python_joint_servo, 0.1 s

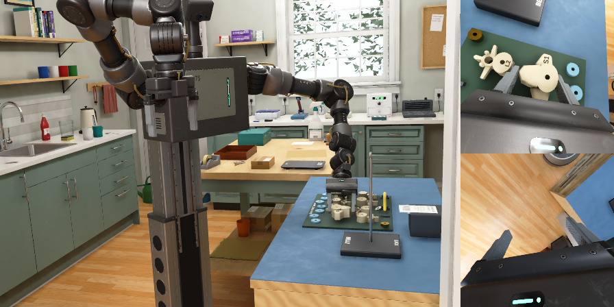R joints -32 139 34 104 -70 36 138, 481 -412 430, 0 0 -100, 0 100 0, 110. L joints 65 67 -122 107 2 0 -123, 432 319 42, 39 -59 -71, -83 -55 0, 71. Torso joints 916. Base. Camera 1450 -1097 577, -74 65 -18, 67 74 -5
right.servo_j([-0.558, 2.417, 0.594, 1.821, -1.221, 0.624, 2.416])
right.gripper.move(0.110)
left.servo_j([1.142, 1.168, -2.131, 1.863, 0.034, -0.001, -2.154])
left.gripper.move(0.071)
torso.move(0.916)
base.move(0.000, 0.000, 0.000)

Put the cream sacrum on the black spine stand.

right.servo_j([-0.559, 2.416, 0.593, 1.819, -1.221, 0.624, 2.415])
left.servo_j([1.247, 1.201, -2.094, 1.955, -0.089, -0.040, -2.093])
left.gripper.move(0.061)
